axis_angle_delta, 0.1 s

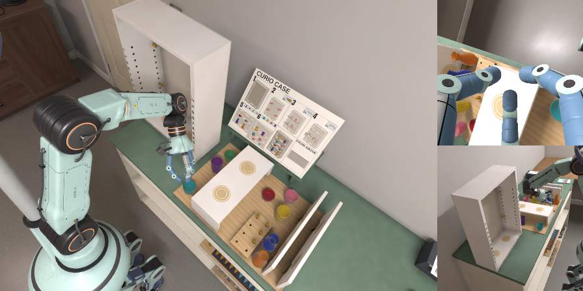R 326 -124 275, -39 -60 -70, 17 70 -69, 24, tips 0 -20 147, 17 10 147, -17 10 147. Base. Camera 57 -450 1071, 46 34 -82, 67 -74 7

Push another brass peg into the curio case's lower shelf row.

position: 0.3 -4.0 -1.9; rotation: 0.33 -0.51 -0.79 13.7; gripper: 2.4; thumb: 0.0 -0.1 -0.1; index: 0.1 0.0 0.0; middle: 0.0 0.0 0.0
base: 0.0 0.0 0.0
